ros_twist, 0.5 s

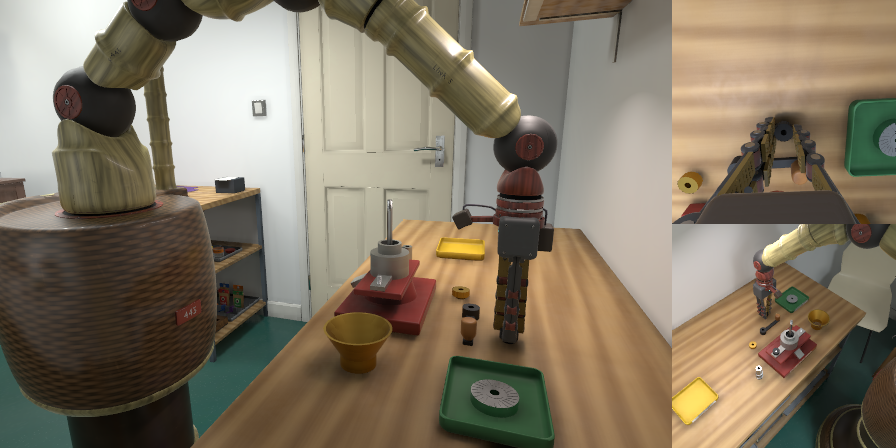R 741 137 33, -1 0 -100, 7 -100 0, 24. Base. Camera 755 -520 346, -42 88 -23, 91 42 -3

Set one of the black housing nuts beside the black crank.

twist: {linear: {x: 0.001, y: 0.000, z: -0.009}, angular: {x: 0.00, y: -0.01, z: 0.00}}
gripper: {position: 0.034}
cmd_vel: {linear: {x: 0.000, y: 0.000}, angular: {z: 0.000}}
